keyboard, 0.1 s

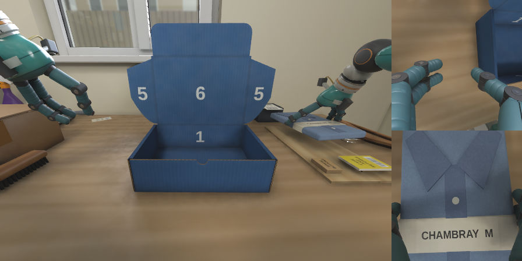R 407 178 518, -6 87 50, 99 0 13, 126, tips 0 -86 138, 12 83 141, -12 86 138. L -264 90 329, 29 89 35, 96 -26 -15, 41, tips 0 29 146, 12 -28 146, -12 -28 147. Base. Head 0 22. Camera 1005, 0 38 93, 100 0 0

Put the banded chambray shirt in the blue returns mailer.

R> d1 r10 s25 q9
